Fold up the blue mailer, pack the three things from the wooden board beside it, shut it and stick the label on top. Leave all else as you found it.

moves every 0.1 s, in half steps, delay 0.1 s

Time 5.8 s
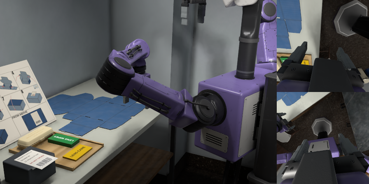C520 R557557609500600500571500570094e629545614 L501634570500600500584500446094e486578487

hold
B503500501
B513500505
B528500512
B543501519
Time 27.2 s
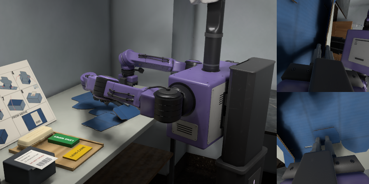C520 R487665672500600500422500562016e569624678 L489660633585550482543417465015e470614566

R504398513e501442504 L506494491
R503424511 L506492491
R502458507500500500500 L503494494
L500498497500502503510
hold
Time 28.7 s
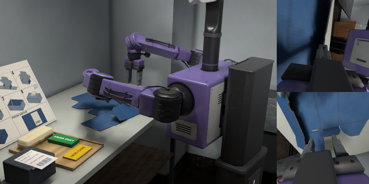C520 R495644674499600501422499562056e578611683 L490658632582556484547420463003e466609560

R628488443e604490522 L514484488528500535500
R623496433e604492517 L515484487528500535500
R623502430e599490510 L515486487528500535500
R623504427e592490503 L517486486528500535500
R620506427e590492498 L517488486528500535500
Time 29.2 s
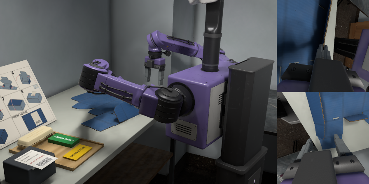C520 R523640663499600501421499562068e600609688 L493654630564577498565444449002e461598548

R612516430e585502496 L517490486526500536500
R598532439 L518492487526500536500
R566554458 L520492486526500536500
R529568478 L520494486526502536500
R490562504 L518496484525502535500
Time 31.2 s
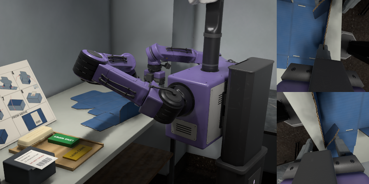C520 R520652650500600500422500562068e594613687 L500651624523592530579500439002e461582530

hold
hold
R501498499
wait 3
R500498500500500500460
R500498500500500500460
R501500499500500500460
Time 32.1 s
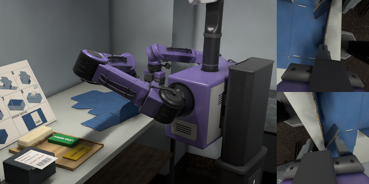C520 R520652650500600500422500562064e594613687 L500651624524592530579500438002e461583530

R501500499500498500467 L500500500
hold
hold
hold
hold
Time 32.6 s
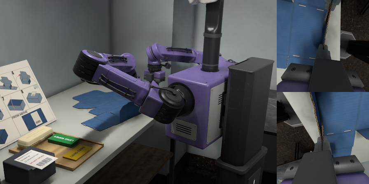C520 R520652650500600500422500563006e594613687 L500651624524592529578499437002e461583530

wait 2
L499500501499498501540
L500494497497500503540
L501464476489500509540
L499434452481498517525e525448483
L500432419474498522500
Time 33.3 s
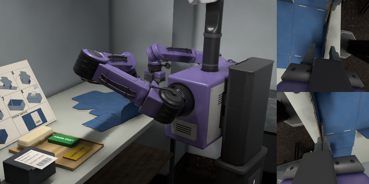C520 R520652649500600500421500562006e594613687 L500650624523593528578499437057e462581530

L502456391472498523500
R500500500 L502484371471498522500
L500500364471500522500
L501516373472500520500e517480442
L501532392475500517500
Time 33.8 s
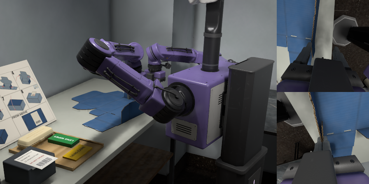C520 R520652650500600500421500561006e594613687 L500642603508599511579501438068e467571520

L497552434
L490562473
L475552509494500503500
L460532530
L448512542e486516529
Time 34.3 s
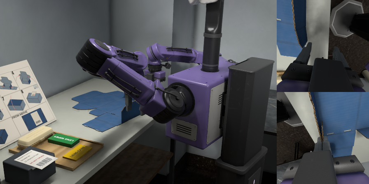C520 R520652649500600500421500561006e594613687 L499651590500600500579500438068e467571516

L446504545
L453500552
L464500557
L481500565
L497500569
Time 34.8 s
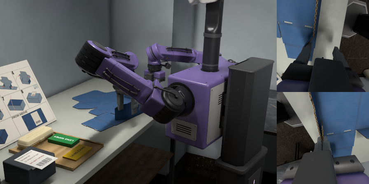C520 R520652650500600500422500563006e594613687 L490652598500600499579499438067e465574523

L515500568
L527498562e512500562
L525500543
hold
hold
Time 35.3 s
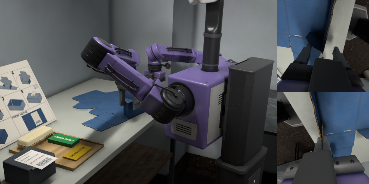C520 R520652650500600500422500562006e594613687 L491652612499600499579500438068e468573536

hold
L501500499501500499500
hold
L500498500501500499460
L500498500500500500460
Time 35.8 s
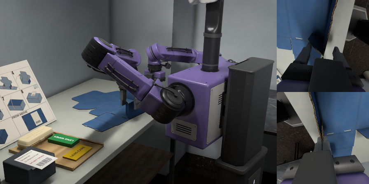C520 R520652650500600500421500562006e594613687 L492653613500600499579500439068e468574537

L500500500500500500460
L500500500500500500490
L500500500500500500490
L500500500500500500482
hold
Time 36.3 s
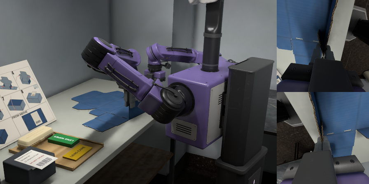C520 R520652650500600500421500561006e594613687 L492652613500600500579500439018e468574537

hold
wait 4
L500500500500502500526
hold
hold
hold
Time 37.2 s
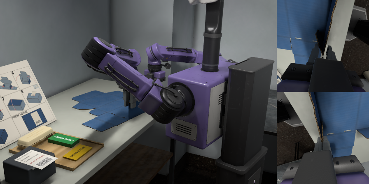C520 R520652650500600500421500562006e594613687 L492652613500600500579500438026e468574537

L499476499500498500500
L493436499500496500500
L482416499500486500500
L469434501500472500500
L458468501500460500500e507488487
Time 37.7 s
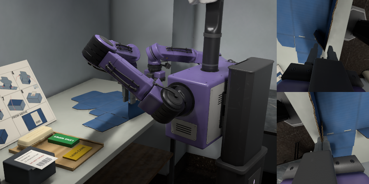C520 R520652650500600500421500561006e594613687 L491645613500600500580500440032e469570534

L449496504500454500500
L445508502500452500500
L445512502500452500500
L446514504500450500500
L446514504500450500500
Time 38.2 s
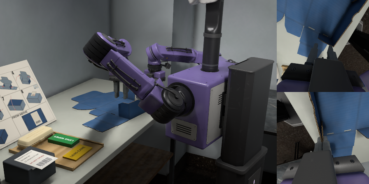C520 R520652650500600500421500561006e594613687 L481642614500600500595500467032e470569533

L446514504500450500500
L446514504500452500500e497504503
L448512502500452500500e496506504
L446514504500452500500
L446514504500452500500
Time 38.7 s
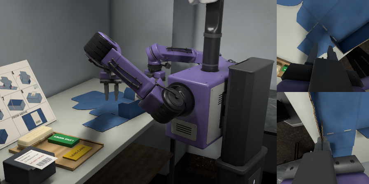C520 R520652650500600500421500561006e594613687 L470645615501600500600499502032e470569533

L446514504501450501500
L446512504501450501500
L448512502501450501500
L448512502500452500500
L446514504500452500500e496510516
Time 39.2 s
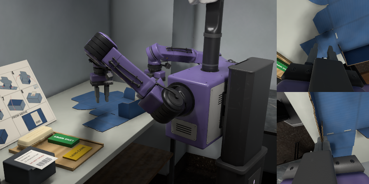C520 R520652650500600500421500561006e594613687 L459648615500600500593500536032e471569535

L446516504500452500500e495512517
L446520504500452500500e495514517
L448532502500452500500e495516520
L449548504500454500500e492522523
L460566504500462500500e489528526
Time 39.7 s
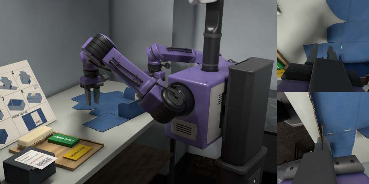C520 R520652650500600500421500561006e594613687 L448652616500600500575500566032e470571539

L473578505501474501500e488532524
L487570502e489528517
L494544500
L500518500
L500504500500500500500
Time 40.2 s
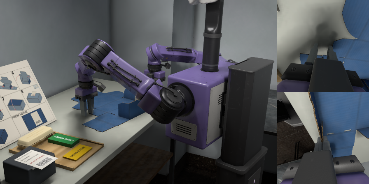C520 R520652650500600500421500561006e594613687 L443665617500600500562500578032e468577543

hold
hold
R501498501496500501500 L506504494500498500500
R503496503493500504500 L508510491500496500500
L514510497
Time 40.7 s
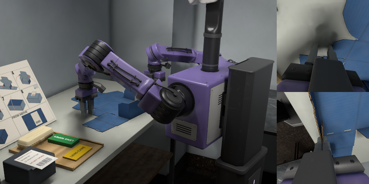C520 R520652650500600500421500561006e594613687 L443665617500600500562500579032e468577544

L516504510
L517498517
L514490517
L512480514
L512468514500500500500
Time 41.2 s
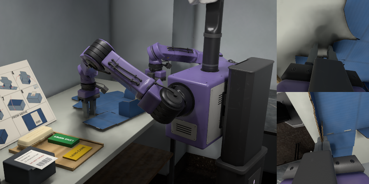C520 R521652650499600498421501562006e595613687 L445666618500600500560500580031e469577545

L514458517
L520452522
R496500496501500501500 L527458532
R496502496503500500500 L535468542e515496525
L541482553
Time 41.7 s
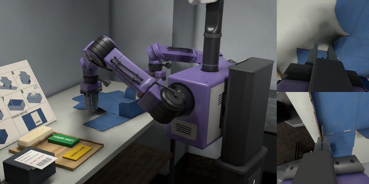C520 R521652650500600498421501562006e595613687 L448658621500600500560500580031e471574546

R494502497503500500500 L546494559
L539506554
L535512547
L529520539
L526528533
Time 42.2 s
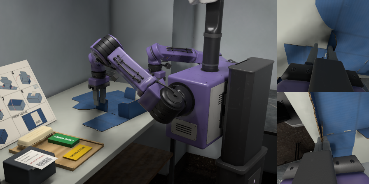C520 R520652650500600499422500562006e594613687 L455656631500600500560500580031e475575554

L520536528
L515538522
L509534514
L504528507
hold
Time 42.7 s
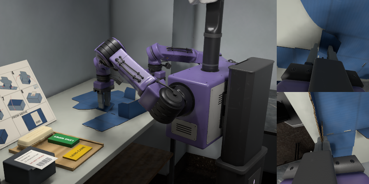C520 R520652650499600499422500562006e594613687 L460663637500600500560500580032e477578560

L500504500
L500470497e498490490
Re497506500 L499434496e501476482
L494404492e505464474
L493396490e511462474
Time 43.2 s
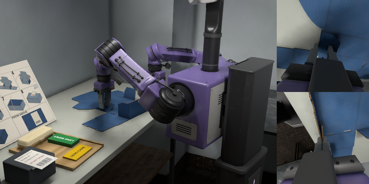C520 R520652650499600499422500562006e594613687 L460661637500600500560500580032e477578560

L493422490
L497456494
hold
hold
hold
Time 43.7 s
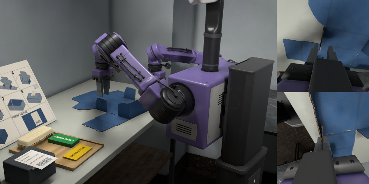C520 R520652649499600499422500562006e594614687 L459647636500600500560500580032e478573556

L500500500
hold
hold
L484516502491500489508
L472532503486502480500
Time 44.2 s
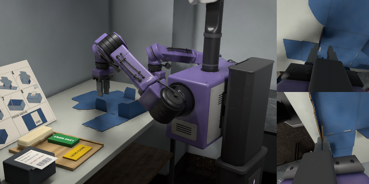C520 R520652649499600499422500562006e594614687 L459647636500600500560500580032e478573556

L473558502486502480500
L487576499
L504582499
L511576497499500499500
L508552500
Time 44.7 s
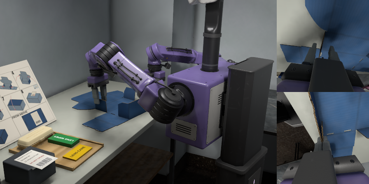C520 R520652650500600499421500562006e594614687 L456656637509599493561500579040e476583563

hold
hold
hold
hold
L500500500500500500460
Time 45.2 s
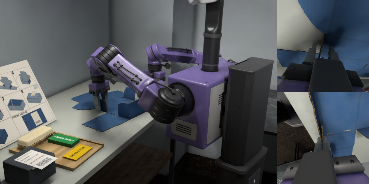C520 R520652650500600499421500562006e594614687 L457665636510599492561500579040e475585564

L500500500
hold
hold
hold
hold
R494500503500498500540
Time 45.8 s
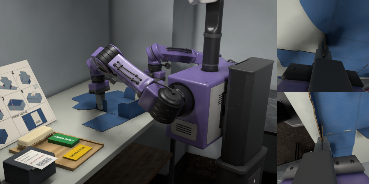C520 R520652650500600499422500562006e594614687 L457665636510599492561500579006e475585564

R490500507500498500540
R485500510500500500540
R483494512500500500538
R486456512500504500500
R489420512501510499500
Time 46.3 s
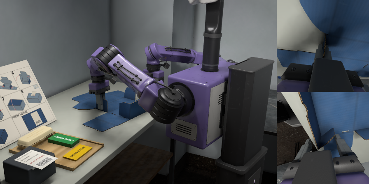C520 R518652651500600499421500562084e592614687 L457665636510599492561500579006e476585564

R488416516501524499500e484444493
R481440520503536497500
R475470523500546497500
R472488526500550497500
R472496526500550497500
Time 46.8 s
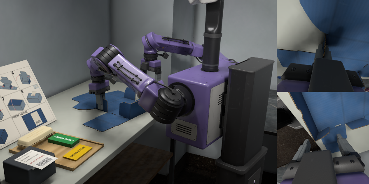C520 R516640654501600500431501572084e589604686 L457665636510599492561500579006e475585564

R471498525501550496500 L500500500503500503500
R471500525501550496500e477486492 L501496499510500513500e497474477
R471500525501552496500 L503490497519500524500
R471500525500552497500 L504488496526500533500
R471500525500552497500 L506486497528502538500
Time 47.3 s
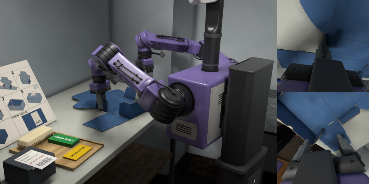C520 R510639659504600499460502592084e585600684 L457664636507600495561500579006e475582561

R472500526500550497500 L507486496529502539500
R472500526501550496500e479490490 L507486496529502539500
R472500526501550496500 L507486496529500539500e552430478
R471500525501550496500 L508488494530500538500
R471500525503552497500 L510488496530500538500
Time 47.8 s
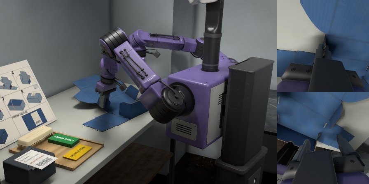C520 R503639665507600497500503600084e581597682 L459661635478596516561500579006e482567554

R471500525501550499500 L511490494529502536500
R472500526501552499500 L508494494520502528500
R472502526500550497500
R471504527500550494500e473494485
R471512522498548493500e470500485
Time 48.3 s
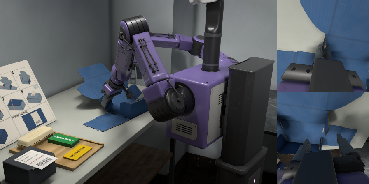C520 R498639670508600495536502593084e576594679 L460659634459585533561500579006e499556556

R478536517496542487500e466514486
R487562510491532483500e462526488
R499588501487518476500e462540488
R506598497483508475500e462548488
R507576496487502482500
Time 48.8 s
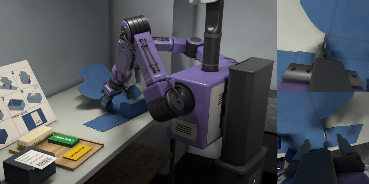C520 R494645673514598489559501581084e569597677 L460659634459585533561500579006e499556556

hold
hold
hold
hold
hold
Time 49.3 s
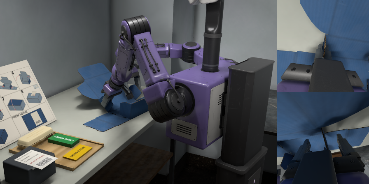C520 R495657673523596482561500579084e565602675 L460659634459585533561500579006e499556556

hold
R500500500500500500460
R500500500500500500460
R500500500500500500460
R499500499500500500460
R499500499500500500467
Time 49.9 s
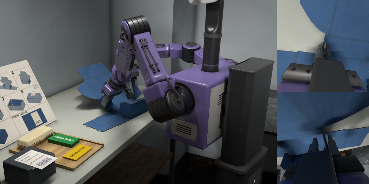C520 R495657673523596482561500579032e566602676 L460659634459585533561500579006e499556556

hold
hold
hold
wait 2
L501500501501500501530
L504494499
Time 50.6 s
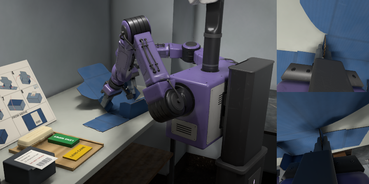C520 R495657673523596483561499579006e566602675 L460659634458585532561500579006e499556556

L518462487
L538424472500500500500
R500500500 L544402451497500494500e497454402
R501500499503502503500 L535406429491500489500e474462383
R504500499510500513500 L505434405483500478500e437486375
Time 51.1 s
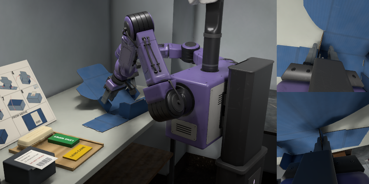C520 R495657673524595482561500580006e565602675 L464650630458585532561500579036e502551548

R508500497519500524500 L477464386477500469500e417510376
R513500496525500535500 L458492373474500464500e409528381
R515500495528500538500 L448510369472500462500e416540394
R514502494528500538500 L445530372472500465500e428544411
R514504491528498538500 L441546377475500468500e436548425
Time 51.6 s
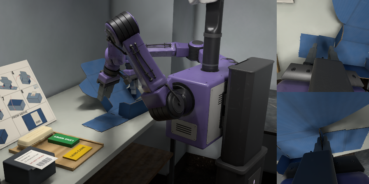C520 R496657672509599493561500579006e575601681 L461642608475595520561499579036e488552523

R513504490528498538500 L441558379475500471500e444548437
R513506490529500536500 L443566386478500474500e451550447
R513508490529500536500 L452572403481500476500e457546464
R514510491529500536500 L462576424486500483500e461542479
R514512491526498536500 L475578451488500489500
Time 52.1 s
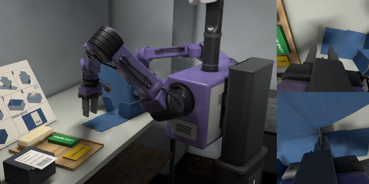C520 R499657670485598512561500579006e590602685 L451651587493600506561499579036e476561510

R513514493526498536500 L487572473
R513516493526500536500e545524508 L496550490
R513516493525500532500e538526506
R510512493517500522500e524522504
hold
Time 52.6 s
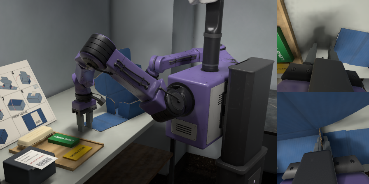C520 R501659669457584533561500580006e600606687 L446665578500600500561500579036e471567511

R501508499
hold
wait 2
R501506501494500500500 L493506504501500499500
R500504503492500503500 L492510509501502499500
L499508516
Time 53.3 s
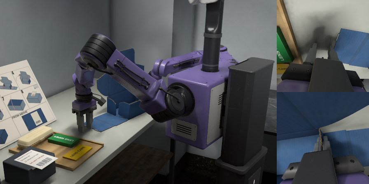C520 R502659668452580536560500580006e602607688 L447665578499600500561500579036e471567511

L509500520
L513486521
L512474517
R500506500503502497500 L512462517
R499506499504500496500 L513456518
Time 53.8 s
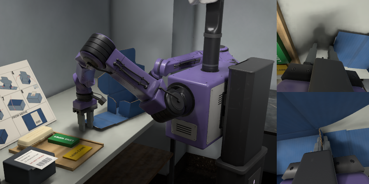C520 R502659668451580534560503580006e604607688 L447666581500600500562500579036e471566514

L517450522e513484498
R497506497500498497500 L520446528e514484503
R497506497500498497500 L526444536
L533448546
L551466568
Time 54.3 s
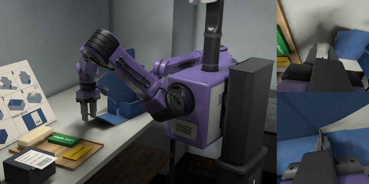C520 R502659668452580536561501579006e602607688 L450656585500600500562500579036e474563514

L562490582
R499506499 L551534566e500502566
L525570532e482518547
L500592500e471530527
L490594487
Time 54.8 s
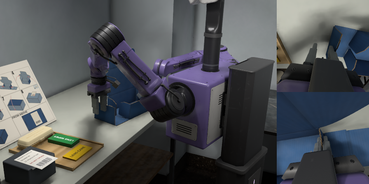C520 R502659668452580536561500580006e602607688 L460654598500600500562500579035e477560525

L491574494
L499532501
L506496506503500497500
L507476507507500496500
L509456514517500488500
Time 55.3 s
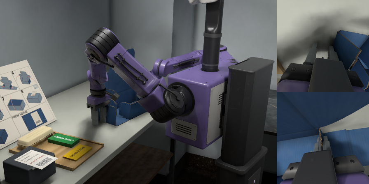C520 R502659668452580536560500580006e602607688 L459666596500600501561499579036e473564528

L513444521525502483500
L523438534532500475500
L530440540532500475500
L526456536524500481500
hold
